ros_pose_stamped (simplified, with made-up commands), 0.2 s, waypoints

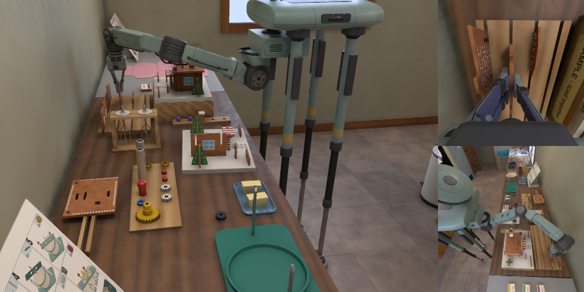R 792 -271 96, 0 0 -100, -100 6 0, 5. Base. Camera 745 1558 678, -21 -87 -45, -97 23 1
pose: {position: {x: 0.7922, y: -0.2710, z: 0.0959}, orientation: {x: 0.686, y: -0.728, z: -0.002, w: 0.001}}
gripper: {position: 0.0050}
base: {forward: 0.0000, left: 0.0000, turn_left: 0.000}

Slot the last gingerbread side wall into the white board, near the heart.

pose: {position: {x: 0.7914, y: -0.2657, z: 0.1419}, orientation: {x: 0.679, y: -0.734, z: -0.002, w: 0.001}}
gripper: {position: 0.0000}
base: {forward: 0.0001, left: -0.0002, turn_left: 0.000}
